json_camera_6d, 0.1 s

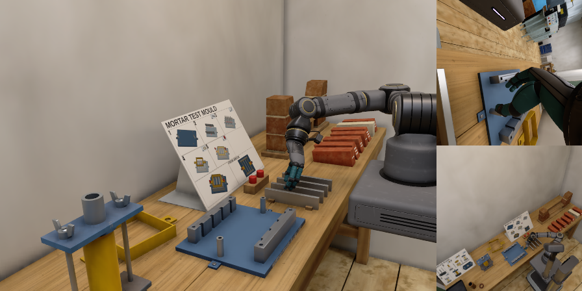R 196 104 1042, -31 89 32, -3 33 -94, 41, tips 13 12 104, 18 66 105, 3 66 105. Base. Camera 508, -4 -96 -29
{"arm": {"position": [0.196, 0.104, 1.042], "rotation": [0.949, 0.304, 0.080, -0.026, 0.328, -0.944], "gripper": 0.041, "thumb": [0.013, 0.012, 0.104], "index": [0.018, 0.066, 0.105], "middle": [0.003, 0.066, 0.105]}, "base": [0.000, 0.000, 0.000]}

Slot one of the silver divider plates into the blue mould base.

{"arm": {"position": [0.206, 0.098, 1.072], "rotation": [0.924, 0.372, -0.089, -0.209, 0.297, -0.932], "gripper": 0.041, "thumb": [0.013, 0.012, 0.104], "index": [0.018, 0.066, 0.105], "middle": [0.003, 0.066, 0.105]}, "base": [0.000, 0.000, 0.000]}
